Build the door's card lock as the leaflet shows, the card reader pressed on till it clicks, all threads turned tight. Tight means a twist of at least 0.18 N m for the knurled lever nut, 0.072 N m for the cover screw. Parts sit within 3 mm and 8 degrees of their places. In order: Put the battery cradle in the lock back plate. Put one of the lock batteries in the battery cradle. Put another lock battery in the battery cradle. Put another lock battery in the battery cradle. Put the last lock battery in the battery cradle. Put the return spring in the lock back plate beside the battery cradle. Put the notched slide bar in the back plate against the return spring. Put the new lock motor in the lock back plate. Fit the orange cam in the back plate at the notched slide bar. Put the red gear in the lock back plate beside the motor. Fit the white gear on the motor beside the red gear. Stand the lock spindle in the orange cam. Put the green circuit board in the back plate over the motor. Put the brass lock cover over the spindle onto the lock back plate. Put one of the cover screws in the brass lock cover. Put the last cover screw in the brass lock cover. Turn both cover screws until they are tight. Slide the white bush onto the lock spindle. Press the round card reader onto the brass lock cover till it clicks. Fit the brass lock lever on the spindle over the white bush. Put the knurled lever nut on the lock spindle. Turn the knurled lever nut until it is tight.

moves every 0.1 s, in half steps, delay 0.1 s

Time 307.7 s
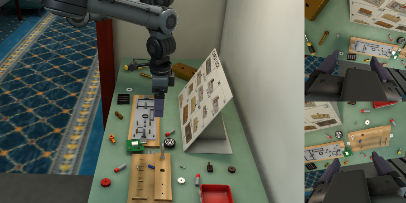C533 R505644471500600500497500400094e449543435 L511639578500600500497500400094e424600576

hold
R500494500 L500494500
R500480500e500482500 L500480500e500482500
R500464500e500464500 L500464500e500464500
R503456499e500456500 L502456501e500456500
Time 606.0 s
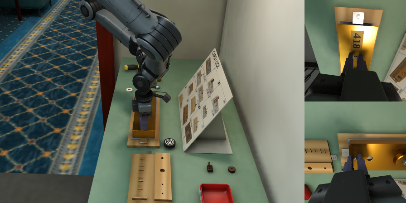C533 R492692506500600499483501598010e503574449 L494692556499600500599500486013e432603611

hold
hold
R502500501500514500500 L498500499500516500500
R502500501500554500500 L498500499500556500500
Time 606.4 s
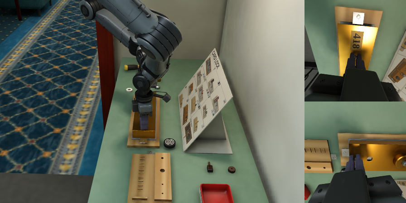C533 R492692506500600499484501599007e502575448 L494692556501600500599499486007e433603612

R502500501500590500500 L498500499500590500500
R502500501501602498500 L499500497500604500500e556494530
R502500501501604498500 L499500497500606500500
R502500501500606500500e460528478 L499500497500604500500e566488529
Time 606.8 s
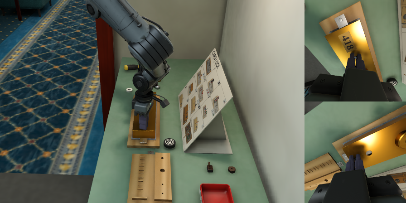C533 R492692506500600499538501592007e496580444 L494692556501600500576499435007e441602617

R502500501500606500500 L499500497500604500500
R500500500500606500500 L499500497500606500500
R501500498501604498500 L499500497500604500500
R501500498501604498500 L499500497500604500500e568478516
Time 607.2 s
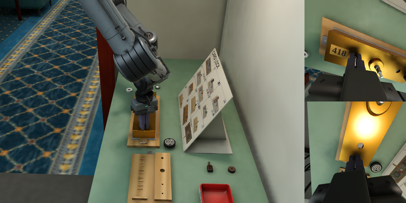C533 R493692507500600500593501536007e486586439 L494692556500600500505500400007e455599622

R500500500500606500500 L499500497500604500500
R500500500500606500500e450526497 L499500497500606500500
R500500500500606500500 L500500496500606500500
R498500499500606500500 L500500496500604500500
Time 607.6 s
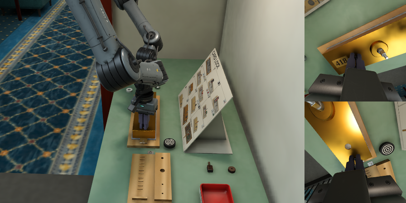C533 R493692507500600500591500459007e475592437 L494692556500600500432500427008e469594625

R499500497500606500500 L500500496500604500500
R498500499500606500500e444522505 L497500496500606500500
R498500499500604500500 L497500496500606500500
R500500500500604500500 L496500498500606500500e554472491
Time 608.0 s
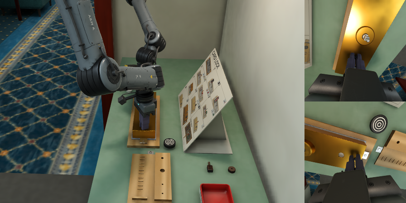C533 R493692506500600499533499406007e462598438 L494692556501600500400501498007e480589625

R498502499500606500500 L498500499500606500500
R497502501501606498500 L497500501500606500500
R497502501501604498500 L500500500500604500500
R497502501500604500500e442510522 L500500500500604500500
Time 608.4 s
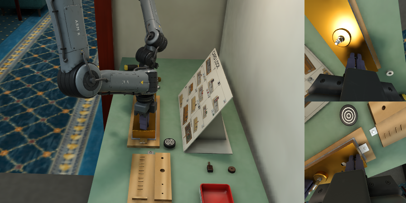C533 R493692506500600500455500411007e447602442 L494692556500600500429500571008e491583622

R499500502500604500500 L502500501500606500500
R499500502500606500500 L502500501500606500500e547468472
R499500502500592500500 L503502499500592500500
R499500502500552500500 L503502499498552499500
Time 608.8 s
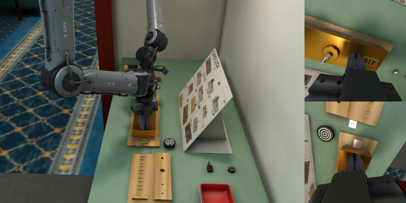C533 R493692506500600499405500470007e435604448 L493692556500600500501500600007e501577617

L501502498498516499500
hold
hold
hold
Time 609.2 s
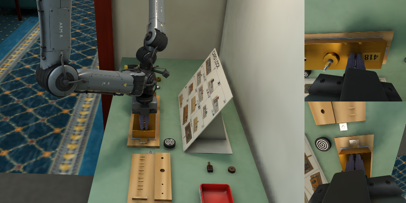C533 R493692506500600499400500493007e431604450 L494692556500600500525500597007e504575615

hold
R501500503
hold
hold
L500500500500500500500
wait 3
R501500503503500499510 L500500500500498500510
R501500503503500499508 L500500500500498500508
hold
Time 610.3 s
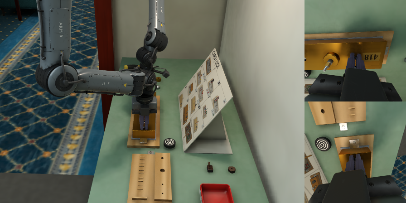C533 R493692506500600500400500493007e431604450 L494692556500600500525500597007e504575615

L500500500500500500500
hold
R500502500
hold
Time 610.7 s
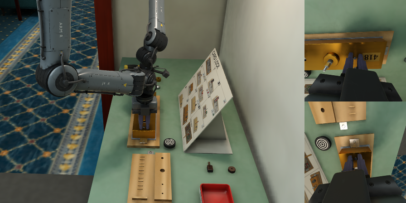C533 R493692506500600500400500493015e431604450 L493692556500600500525500597015e504575615

R500500500
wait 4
L502500501
L502500501500498500500
L502500501
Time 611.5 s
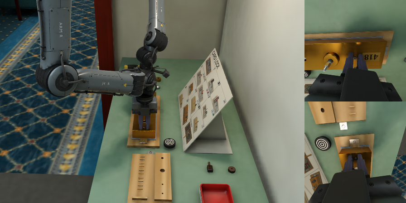C533 R493692506500600500400500493015e431604450 L494692556500600500525500597015e504575615

hold
hold
R503482495500498500500 L498480504500494500533
R504464488500494500500 L496464509500484500500
R511460474500484500500 L488470528500464500500
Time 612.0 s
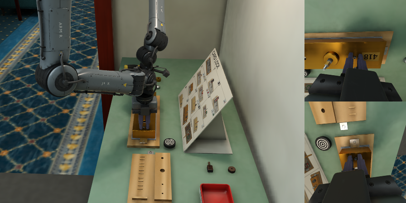C533 R493691506500600500400500492015e430604450 L494690557500600500522500597015e504574616

R519462458498474499500 L478486545500444500500
R523468449500470500500 L471496553500436500500
R524474447499470502500 L474500552500434500500
R524478447499470502500 L474502552500432500500
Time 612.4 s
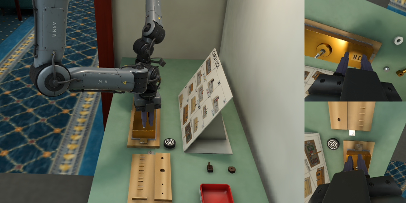C533 R496682498500600500403500475015e426604450 L490686565500600500485500599044e498573628

R524478452500470500500 L474504552500434500500e456496552
R517484462500476500500 L475504550500434500500e458492548
R512488472498484499500 L476504553500434500500e453492548
R506494487 L474508552500434500500e452492547
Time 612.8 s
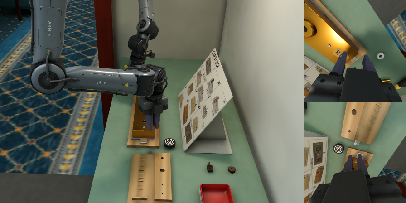C533 R501678487500600500411500455015e424604453 L484687577500600500438500579048e488573640

L474512552500434500500e453492541
L474518552500434500500e453494535
L474526552500434500500
L474530552500434500500
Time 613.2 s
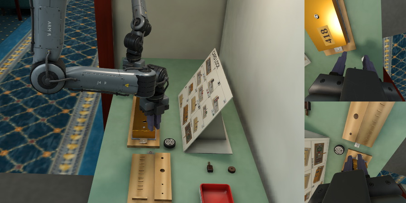C533 R502677486500600499412500452015e424604454 L479689588500600500408500538048e478571650

L476532548500438500500
L481526538500450500500
L487518527500466500500
L496510513498482499500
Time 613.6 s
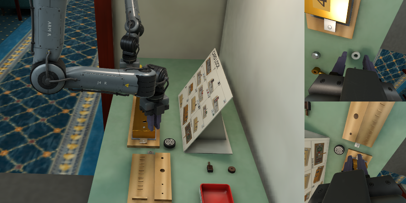C533 R502677486500600499412500453015e424604454 L473696599500600500400500494048e469571654

hold
L500500500
hold
L499502502
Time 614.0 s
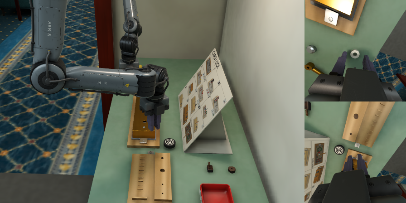C533 R502677486500600499412500453015e424604454 L473697600500600499401500486048e467571655

L499514506
L497526510502500501500
L496530507
L498530504
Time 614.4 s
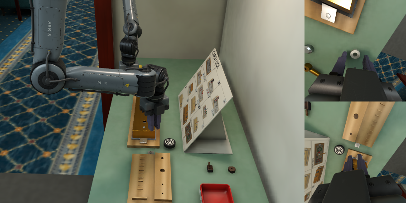C533 R502677486500600499412500453015e424604454 L473701602500600500401500486048e467572654

L499528502
L499522502
L500512500
hold
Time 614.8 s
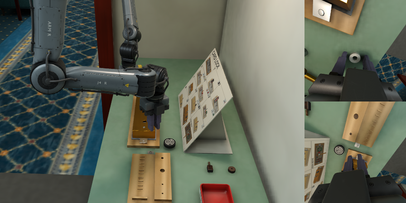C533 R502677485500600499412500453015e424604454 L472707602500600500401500486048e467576651

hold
L500498500500500500479
Le507498499
L500500500
hold
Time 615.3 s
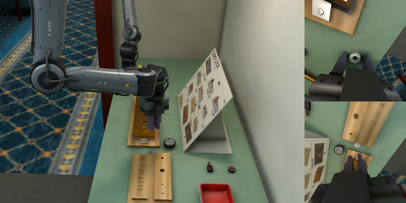C533 R502677486500600499412500453015e424604454 L472706602500600500401500486048e468576651

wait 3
L500500500500500500495
hold
hold
L502480496
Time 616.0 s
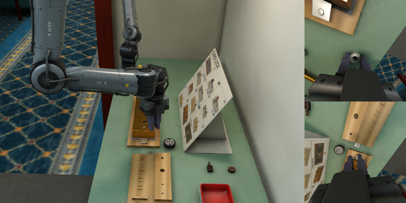C533 R502677486500600499412500453015e424604454 L472706602500600500401500486031e468576650

L503458490
L513446470
L522444444
L526446426
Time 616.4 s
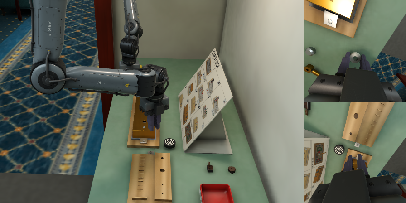C533 R502677486500600500412500453015e424604454 L474697597500600500401500486031e468573653

L527448420
L530454414e537522462
L531460412e541528449
L532466409e539534439
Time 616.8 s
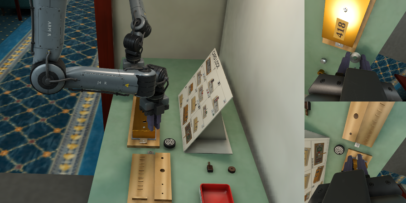C533 R502677486500600499412500453015e425604453 L481685577500600500401500486031e476577645

L531470408e539536432
L531472408
L533472407
L533478407
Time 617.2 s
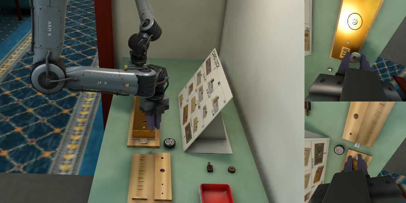C533 R502677486500600499412500453015e425604453 L487679559500600500401500486031e482583633

L531484411
L522496428500502500500
L515504452
L507506477
